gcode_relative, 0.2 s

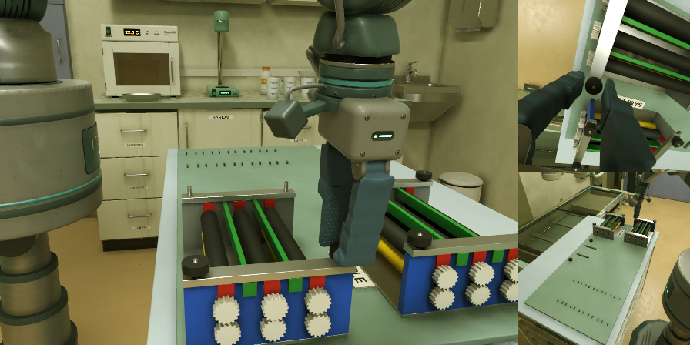R 469 -559 119, 1 10 -100, 4 99 10, 30. Base. Camera 296 -905 296, 24 93 -28, 97 -25 1

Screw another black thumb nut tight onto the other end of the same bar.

G91 G1 X-6.4 Y-1.4 Z0.5 A0.3 B0.3 C24.7 S29.5
